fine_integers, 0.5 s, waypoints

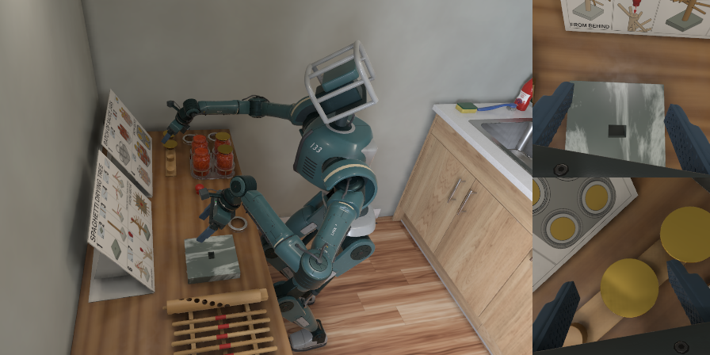R 619 -459 78, 48 -27 -84, -47 -88 2, 82. L 499 223 186, 55 -7 -83, -11 -99 1, 85. Base. Camera 535 1086 1082, -19 -76 -62, -98 16 10
61949,-45905,7797,27903,-6865,8225,8162,49901,22311,18561,29668,-1662,8935,8453,0,0,0

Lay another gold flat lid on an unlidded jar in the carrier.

61867,-46266,4362,27906,-7038,8255,8162,49908,22315,18555,29668,-1660,8933,8453,-2,-1,-1
